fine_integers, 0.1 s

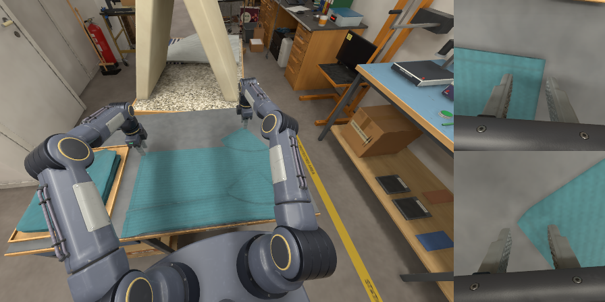R 690 -286 863, -2 1 -100, -99 12 2, 42. L 643 235 863, -4 0 -100, 99 -12 -4, 38. Base. Head -15 52. Camera 48 -19 1510, 59 -16 -79, -26 -97 0
69047,-28642,86308,20792,-23441,-281,4175,64253,23473,86331,-23289,-20649,485,3799,0,0,0,-2595,9081

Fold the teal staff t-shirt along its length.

69141,-28636,86320,20789,-23447,-266,4175,64457,23551,86235,-23319,-20622,470,3799,-12,18,1,-2588,9081
